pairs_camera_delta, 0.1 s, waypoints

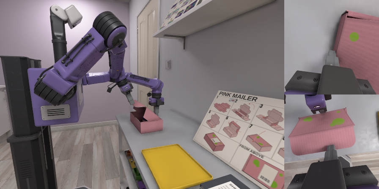R -63 49 848, 40 87 29, 35 15 -93, 0. L 98 142 945, 1 99 17, -94 7 -34, 0. Base. Camera 362, 0 -99 -16

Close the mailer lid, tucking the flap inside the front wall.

R: position x=+10 y=+34 z=+11 rotation rx=-4.2 ry=-2.0 rz=+11.7 grip=+1 | L: position x=+0 y=+0 z=-1 rotation rx=-0.3 ry=+0.0 rz=+0.5 | base forward=+0 left=+0 turn_left=+0.0
